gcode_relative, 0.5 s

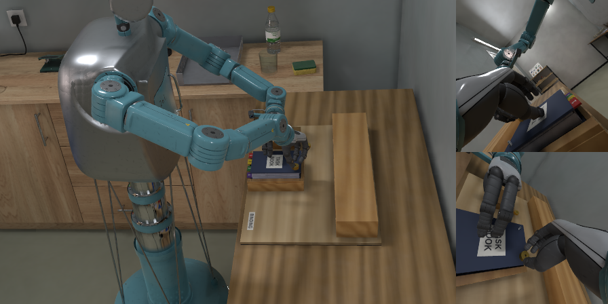R 508 -37 947, 0 1 -100, 61 79 0, 15, tips 11 30 124, 24 58 125, 5 63 125. L 423 11 949, -1 -70 -71, 0 71 -70, 28, tips 14 -22 126, 24 -65 126, 6 -65 125. Base. Camera 599 -1634 2138, -15 80 -58, 99 11 -10

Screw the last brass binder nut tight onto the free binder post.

T1 G91 G1 X-12.7 Y-76.7 Z34.0 A6.8 B-4.0 C9.4 S22.4
T1 M100 (thumb) 3.8 -1.3 1.3
T1 M100 (index) 0.2 5.7 1.5
T1 M100 (middle) 1.0 1.5 0.1
T2 G91 G1 X54.0 Y68.2 Z12.0 A20.8 B1.1 C4.4 S29.7
T2 M100 (thumb) 1.7 -9.2 -1.9
T2 M100 (index) 0.7 -4.6 0.0
T2 M100 (middle) 0.0 -5.5 0.1
